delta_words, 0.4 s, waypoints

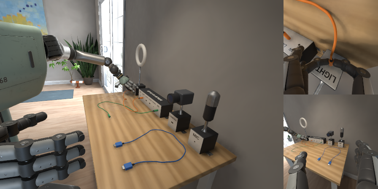R -144 152 195, 64 7 77, 77 -4 -63, 126, tips 0 -75 145, 23 74 147, 0 74 147, -23 74 147. L -56 390 1105, 68 72 -10, -36 46 81, 6, tips 0 13 128, 23 -77 145, 0 -10 131, -23 -77 145. Base. Camera 426, 2 35 93, 100 -6 0

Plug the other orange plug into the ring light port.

R near 1 tipaway 0 L up 1 tipaway 0 open 9t500505499i500495498m500493500r500495498 B500500500
